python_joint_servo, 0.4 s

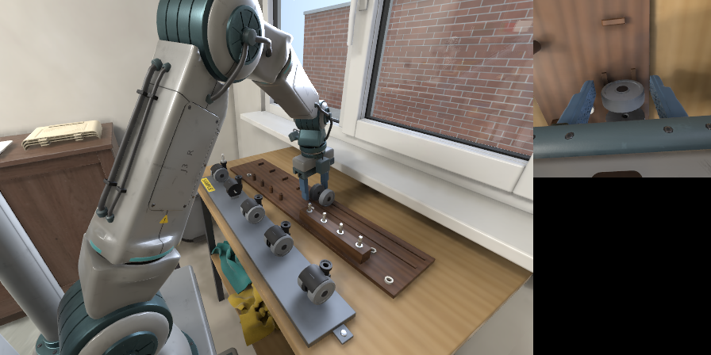R joints -14 25 16 99 -13 49 -62, 543 228 39, 14 1 -99, 98 14 14, 64. Torso joints 286. Camera 161 -264 407, 37 80 -47, 90 -43 -3
arm.servo_j([-0.253, 0.445, 0.271, 1.736, -0.223, 0.857, -1.087])
arm.gripper.move(0.064)
torso.move(0.286)

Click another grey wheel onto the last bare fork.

arm.servo_j([-0.253, 0.446, 0.271, 1.735, -0.223, 0.857, -1.086])
arm.gripper.move(0.036)
